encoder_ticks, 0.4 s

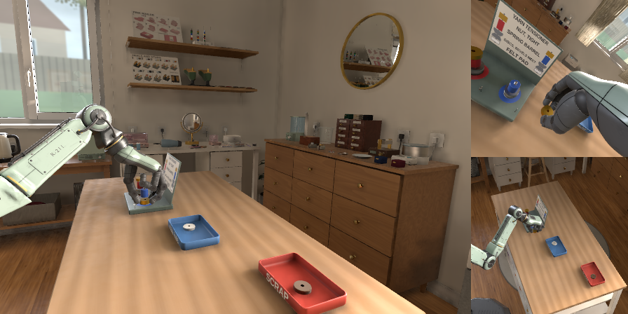R joints -58 19 106 -19 -93 26, 432 467 72, 0 0 -100, 91 42 0, 22, tips 19 35 148, 31 75 150, 8 76 150, -13 50 68. Torso joints 591. Base. Camera 698 -331 345, 0 98 -18, 100 0 2
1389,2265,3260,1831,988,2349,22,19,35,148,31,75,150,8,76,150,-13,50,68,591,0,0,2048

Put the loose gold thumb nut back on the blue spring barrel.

1334,2351,3194,1837,971,2328,7,20,43,146,30,71,149,8,73,149,-14,52,67,591,0,0,2048
